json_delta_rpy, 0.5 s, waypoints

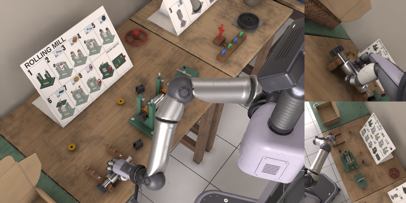R 521 94 36, 36 -16 -92, 88 -27 39, 32, tips 13 18 105, 18 63 105, 4 61 105, -11 59 103. Base. Camera 258 610 1241, 14 -57 -81, -97 -25 0

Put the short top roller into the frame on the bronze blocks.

{"arm": {"position": {"x": 0.7, "y": -1.1, "z": 21.7}, "grip": 0.17, "thumb": {"thumb_x": 4.1, "thumb_y": 38.8, "thumb_z": -18.2}, "index": {"index_x": -0.8, "index_y": -24.3, "index_z": -7.6}, "middle": {"middle_x": -0.1, "middle_y": -15.2, "middle_z": -5.1}, "ring": {"ring_x": 1.0, "ring_y": -8.1, "ring_z": -3.1}}, "base": {"forward": -0.1, "left": 0.1, "turn_left": 0.0}}
